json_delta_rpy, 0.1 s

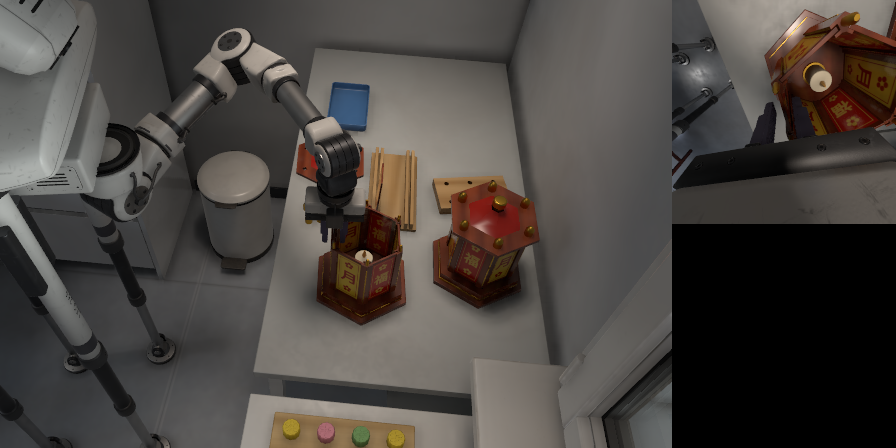R 654 -73 163, 0 -1 -100, 99 -11 0, 24. Base. Camera 564 -792 1102, 8 62 -78, 100 -9 3

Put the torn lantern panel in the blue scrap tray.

{"arm": {"position": {"x": 0.0, "y": 0.2, "z": -0.5}}}
